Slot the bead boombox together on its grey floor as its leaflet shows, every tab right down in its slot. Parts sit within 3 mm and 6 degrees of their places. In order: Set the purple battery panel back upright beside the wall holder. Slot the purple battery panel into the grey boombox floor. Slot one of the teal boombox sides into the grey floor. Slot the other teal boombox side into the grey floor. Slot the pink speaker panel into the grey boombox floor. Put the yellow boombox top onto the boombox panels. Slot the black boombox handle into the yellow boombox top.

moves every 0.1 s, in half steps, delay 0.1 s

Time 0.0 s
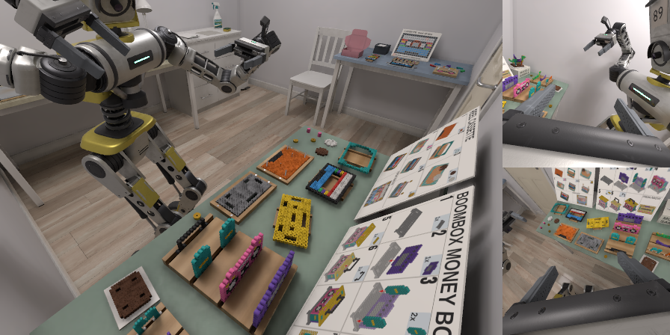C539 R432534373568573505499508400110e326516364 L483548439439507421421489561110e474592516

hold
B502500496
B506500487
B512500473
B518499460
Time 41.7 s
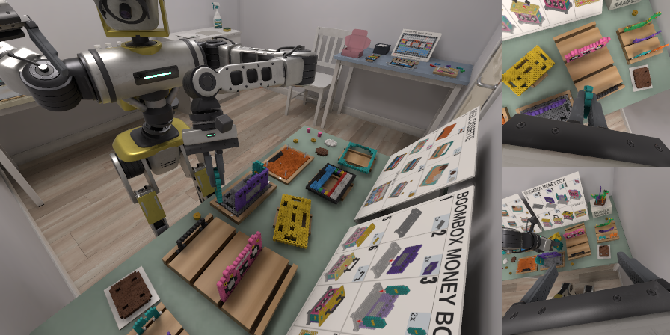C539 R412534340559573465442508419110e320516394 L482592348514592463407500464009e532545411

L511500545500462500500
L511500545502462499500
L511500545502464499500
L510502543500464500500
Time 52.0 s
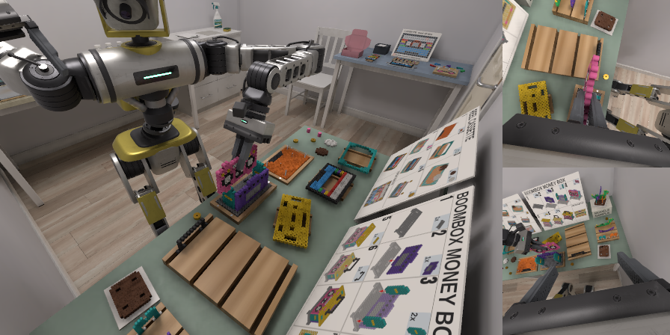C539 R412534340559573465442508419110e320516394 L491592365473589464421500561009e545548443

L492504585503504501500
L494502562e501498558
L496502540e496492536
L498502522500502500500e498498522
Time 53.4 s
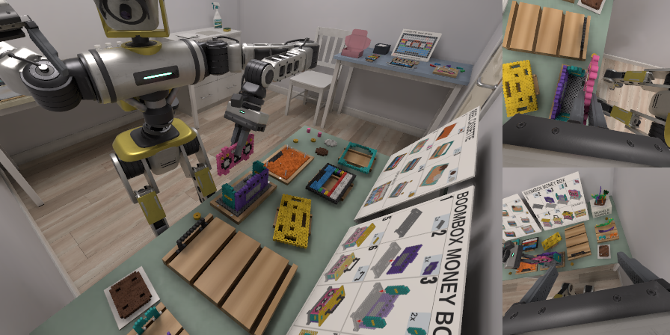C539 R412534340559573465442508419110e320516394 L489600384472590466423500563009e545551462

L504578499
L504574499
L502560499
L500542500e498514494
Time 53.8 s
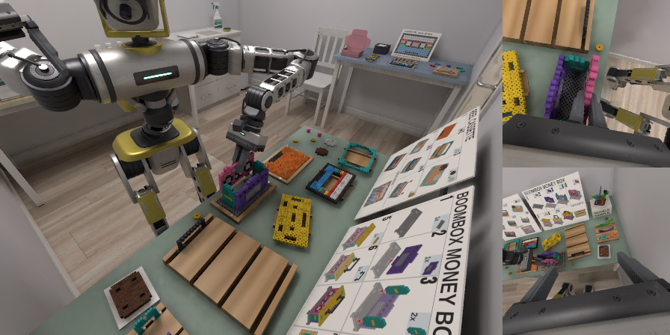C539 R412534340559573465442508419110e320516394 L490614383472589466423500563009e545557462

L500528500e500502496
L500520500e499506496
L500516500e499506496
L500514500e499506498
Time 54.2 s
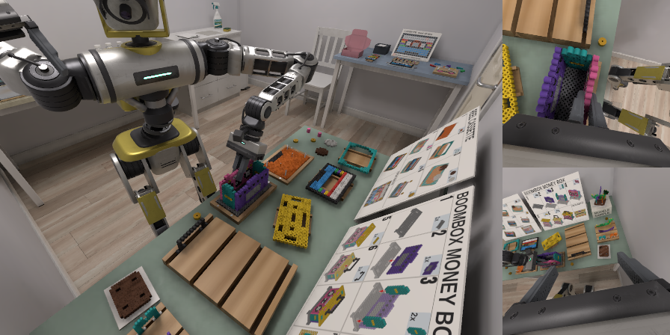C539 R412534340559573465442508419110e320516394 L490620383472589465423500563009e545559461

L500508500
hold
hold
L500500500
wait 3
L500500500500500500521
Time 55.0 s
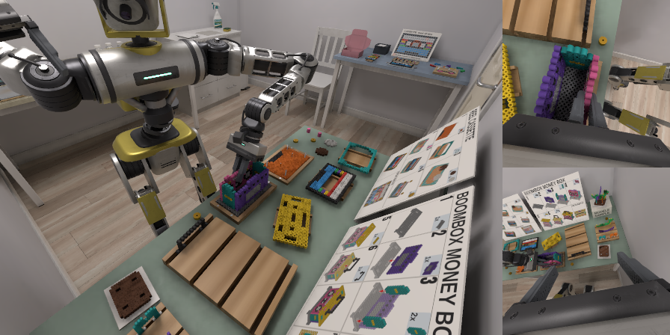C539 R412534340559573465442508419110e320516394 L490621383472589465423500563009e545560461

hold
hold
hold
L500494500
L500480500
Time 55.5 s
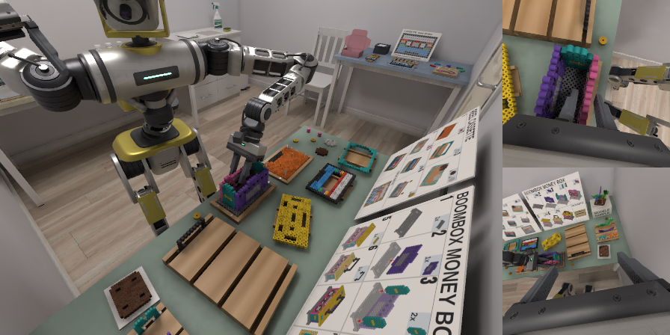C539 R412534340559573465442508419110e320516394 L490621383472589465423500563030e545560461

L502458499
L504432499
L517426489502494499500
L551452466502484499500
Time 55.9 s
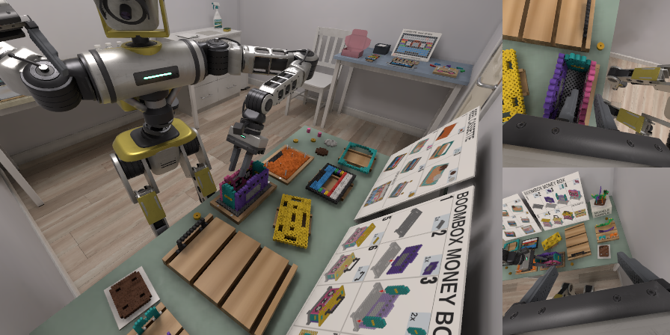C539 R412534340559573465442508419110e320516394 L490610383472589465422500563030e545554462

L577480445502478499500
L588496439503476501500e502488476
L590500438502474499500e501492474
L592502437501472497500e501498470
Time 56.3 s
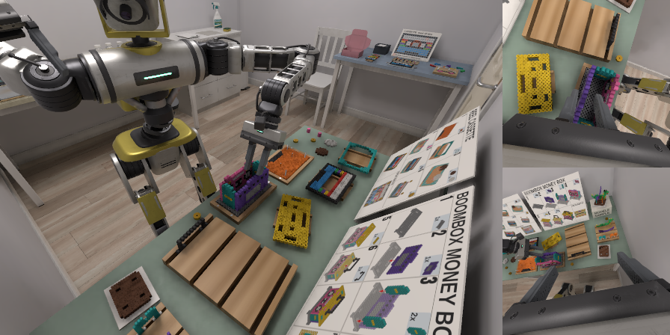C539 R412534340559573465442508419110e320516394 L505606373477590463414499551030e546553460

L591506440503472497513
L589516441503474497500
L578530447501478497540
L551554466499484498540
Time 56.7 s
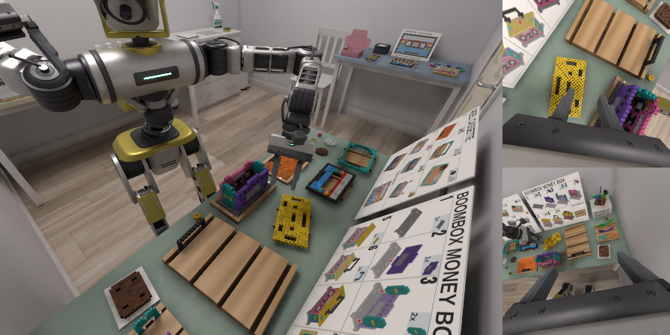C539 R412534340559573465442508419110e320516394 L527608358487591461405499531057e546554450

L526566484499490498538
L511554494
L504534499500500500500
L498516501
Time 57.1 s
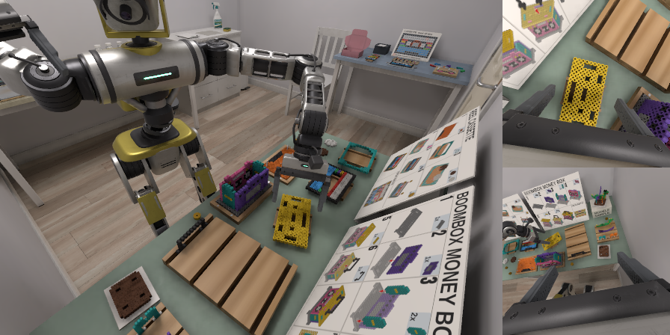C539 R412534340559573465442508419110e320516394 L532619355490591461403500525110e545558447

hold
hold
hold
L500516500
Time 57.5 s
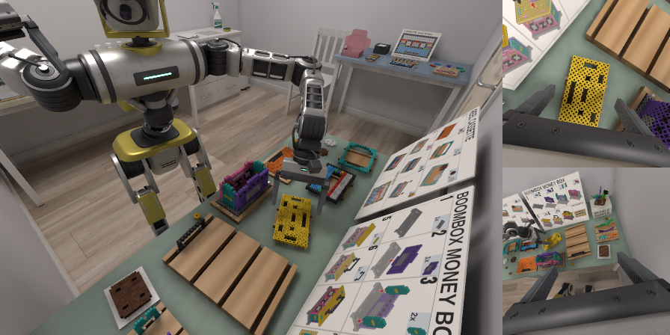C539 R412534340559573465442508419110e320516394 L532621355489591461403500525110e545559447

L500534500
L500546500
L498550501
L497542499
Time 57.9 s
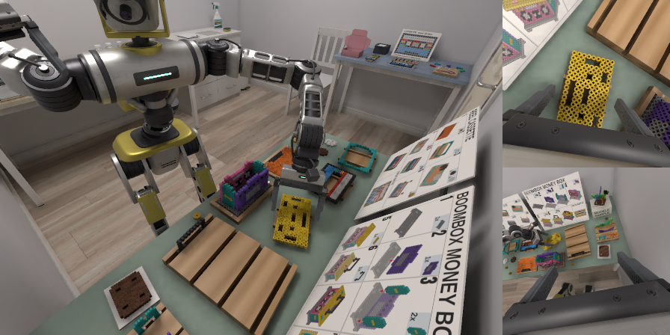C539 R412534340559573465442508419110e320516394 L532628355489591461403500525110e545561446

L499528498
L498514501
hold
L500500500
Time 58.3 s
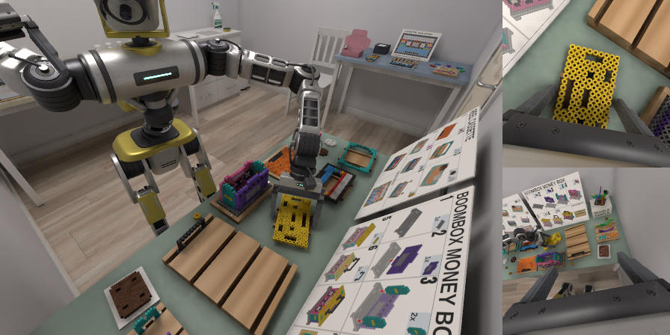C539 R412534340559573465442508419110e320516394 L531634355489591461403500525110e544564446

L502500499500502500460
L500500500500502500460
L500500500500500500460
L500500500500498500490
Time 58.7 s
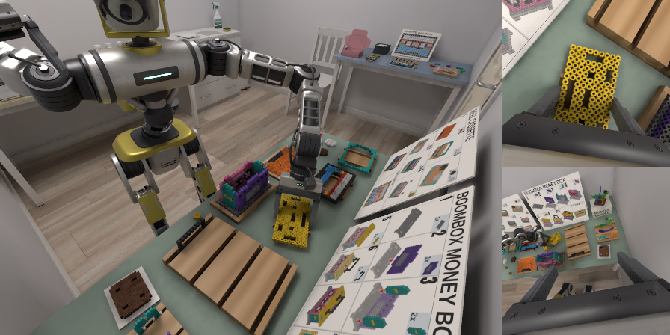C539 R412534340559573465442508419110e320516394 L531634355489591461404500526089e544564446

L500496500500500500490
L500482500500500500490e503484501
L500460500
L500434500
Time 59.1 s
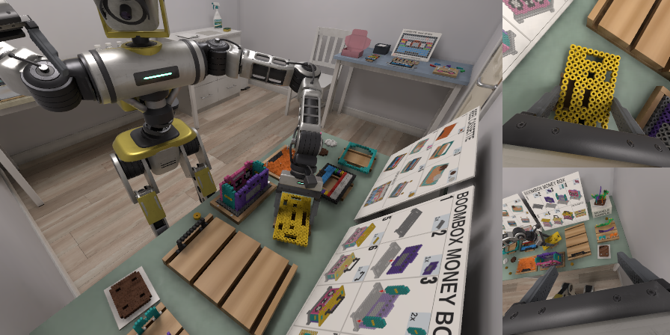C539 R412534340559573465442508419110e320516394 L531629355489591461403500526089e544562446

L498412501500502500500
L485404510500506500500
L466410524500510500500
L443434541500516500500
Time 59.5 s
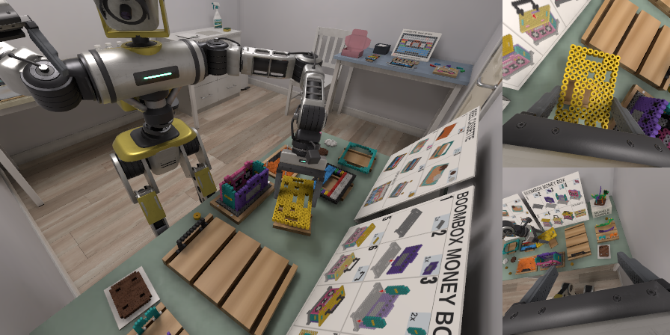C539 R412534340559573465442508419110e320516394 L528610357488591461404500529089e546554450

L424460554500522500500
L415484562502526499500e502486533
L411496564501528502500
L409502565501528502500
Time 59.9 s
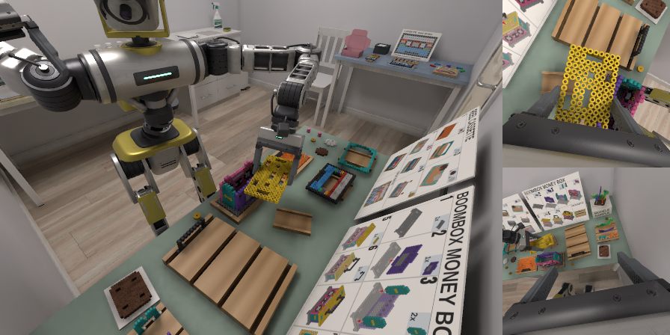C539 R412534340559573465442508419110e320516394 L510605370482591464411501546089e546552458

L413504563501526502500
L424504554500522500500
L439502542500518500500
L461502528501512502500
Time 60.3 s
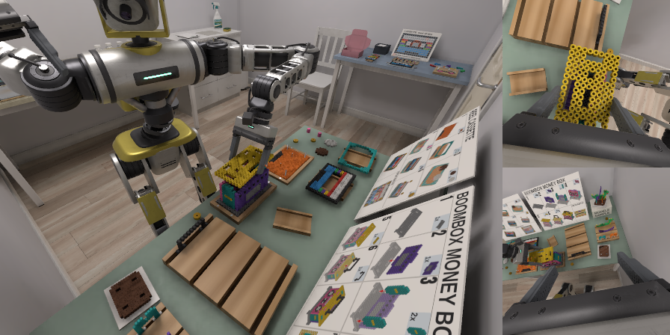C539 R412534340559573465442508419110e320516394 L495605381476591467420501559089e545552461

L480502514501508502500
L491500505
hold
L500500500
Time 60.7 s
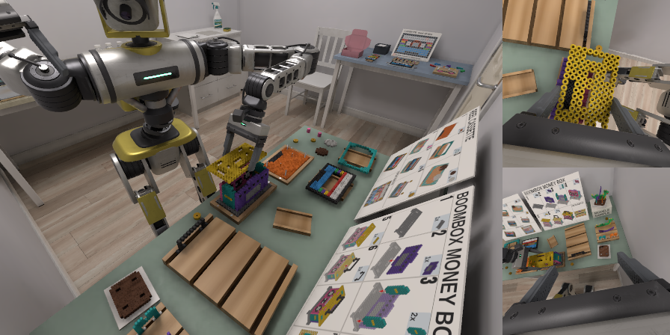C539 R412534340559573465442508419110e320516394 L491605384474591468423500563089e545553461

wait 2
L513508489
L524516480502500499500
L526524479
L521528483
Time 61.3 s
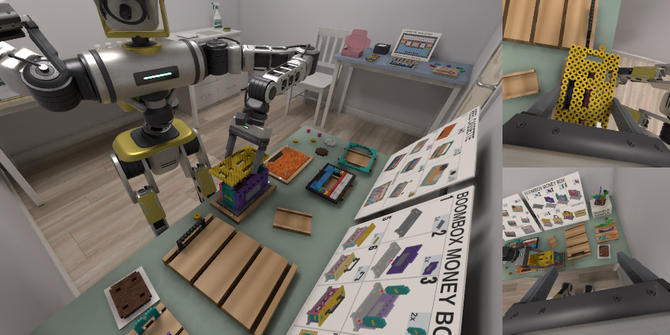C539 R412534340559573465442508419110e320516394 L494607382474591469423500563089e545553460

L512526491e501502497
L504522499
L500518500
L500518500
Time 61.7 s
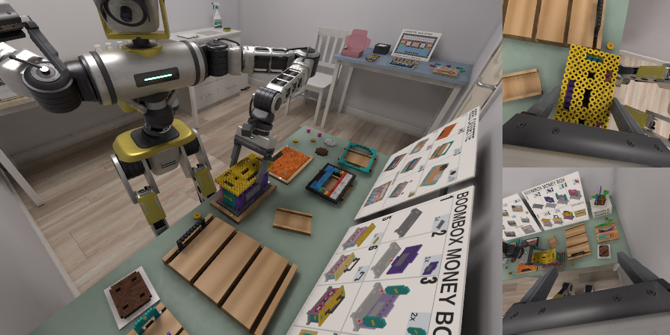C539 R412534340559573465442508419110e320517394 L496613380474592469423500563089e546555459

L500512500
hold
hold
L500500500
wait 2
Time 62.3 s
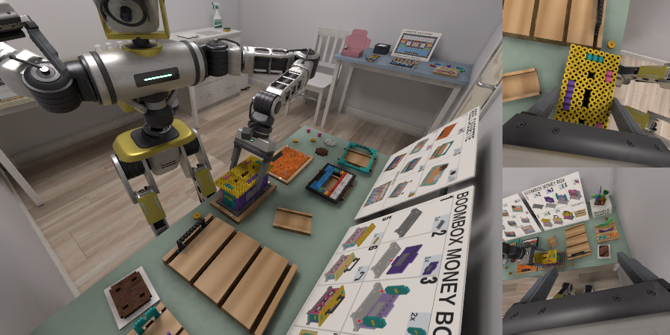C539 R412534340559573465442508419110e320517394 L496615379474591469423500563089e546556459

hold
L500500500500500500519
hold
hold
hold
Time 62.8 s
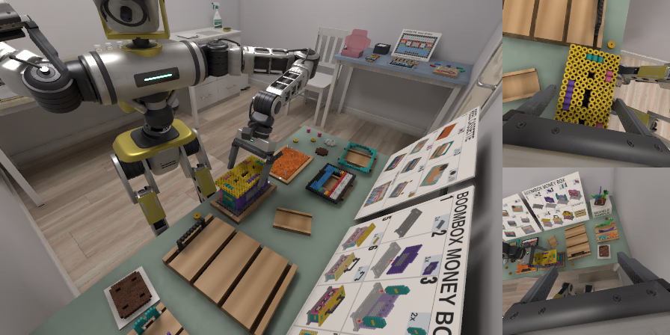C539 R412534340559573465442508419110e320516394 L496615379474591469423500563108e545556459

L500494500
L500480500
L495468493
L481458477
L467460457502498499500
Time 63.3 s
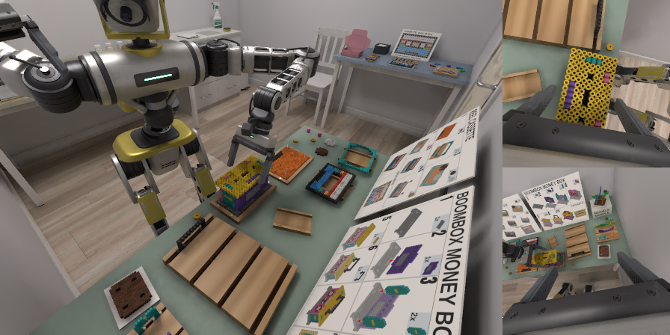C539 R412534340559573465442508419110e320516394 L495610378474591469423500563108e546553456

L453480439502496499500
L444496425500494500500
L440502422500494500500e475494390
L440502422499494498500e468490394
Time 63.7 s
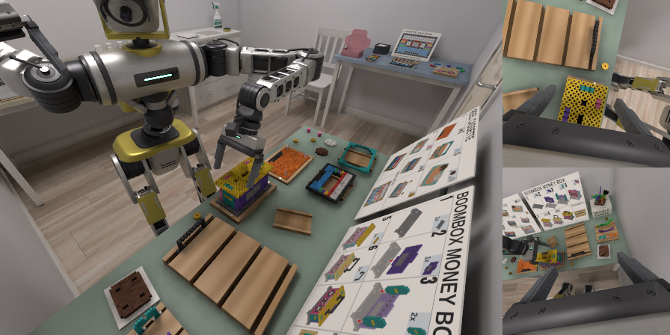C539 R412534340559573465442508419110e320516394 L486606366475592469421499561108e544552440

L439502423
L440502422500496500497
L440502422500494500500
L445512429500494500460
